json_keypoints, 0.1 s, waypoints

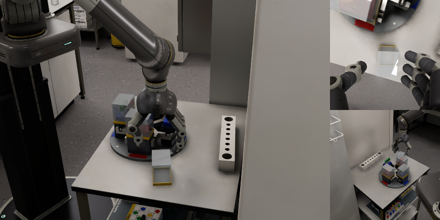R 673 -2 964, -1 1 -100, 75 66 -1, 77, tips 0 -52 176, 30 49 178, 0 49 178, -30 49 178. Base. Camera 1343 -735 1637, -57 65 -50, 76 65 -2
{"arm": {"points": [674.6, -2.3, 1084.1, 636.4, -34.1, 964.5, 709.2, 30.7, 963.8], "thumb": [0.0, -51.6, 175.8], "index": [30.3, 49.1, 177.6], "middle": [0.0, 49.1, 177.7], "ring": [-30.3, 49.1, 177.7]}, "base": [0.0, 0.0, 0.000]}

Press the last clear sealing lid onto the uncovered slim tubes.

{"arm": {"points": [686.6, -6.5, 1065.6, 650.6, -39.3, 945.5, 723.4, 26.8, 945.8], "thumb": [0.0, -51.6, 175.9], "index": [30.3, 49.0, 177.7], "middle": [0.0, 49.5, 177.8], "ring": [-30.3, 49.0, 177.7]}, "base": [0.8, 0.0, 0.000]}
